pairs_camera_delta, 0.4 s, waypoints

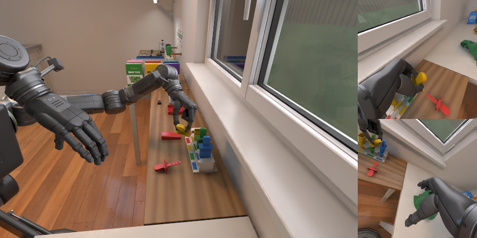R -226 70 434, -2 87 49, 98 12 -17, 96, tips 15 -12 123, 21 106 124, 4 106 125, -13 107 122, -28 104 102. L 13 32 677, -13 99 6, -89 -14 44, 9, tips 16 -31 124, 15 -64 125, 7 -45 63, -10 -43 56, -22 -42 51. Camera 539, 2 -87 -49

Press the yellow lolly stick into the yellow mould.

R: position x=+0 y=+0 z=-1 rotation rx=+0.0 ry=+0.4 rz=+0.2 | L: position x=+24 y=-62 z=+50 rotation rx=-20.1 ry=-15.9 rz=-4.2 grip=-9 thumb thumb_x=+1 thumb_y=-16 thumb_z=-5 index index_x=+2 index_y=+18 index_z=-5 middle middle_x=+0 middle_y=+0 middle_z=+0 ring ring_x=+0 ring_y=+0 ring_z=+0 little little_x=+1 little_y=+1 little_z=+0
